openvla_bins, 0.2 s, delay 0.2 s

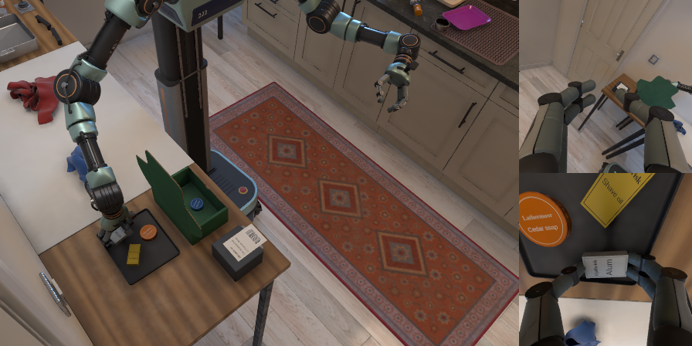R -445 191 1406, -13 54 83, -66 58 -48, 57, tips 0 -37 145, 12 37 146, -12 37 146. L 396 -217 1368, -41 83 -38, -84 -51 -20, 28, tips 0 23 145, 12 -22 147, -12 -22 147. Base. Camera 1281, 5 -60 -80

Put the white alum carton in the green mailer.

116 110 117 130 123 145 86 128 128 128 128 128 128 128 128 128 128 128 128 128 128 128 56 128 128 128 128 128 128 128 128 128 128 128 128
